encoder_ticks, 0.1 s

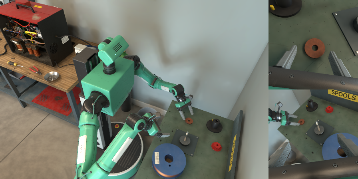R joints 66 60 -39 136 -94 70 27, 477 -157 309, 47 63 -62, 74 -66 -10, 110. L joints 18 33 -20 124 -143 81 10, 570 200 40, 59 -32 -74, -48 -88 0, 75. Torso joints 566. Base. Camera 623 -787 1204, -32 64 -70, 89 45 0
2800,2734,1605,3595,984,2844,2355,110,2247,2423,1823,3460,417,2967,2160,75,566,0,0,2048

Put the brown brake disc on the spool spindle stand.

2800,2734,1605,3595,984,2844,2355,110,2249,2400,1799,3426,382,2935,2156,75,566,0,0,2048
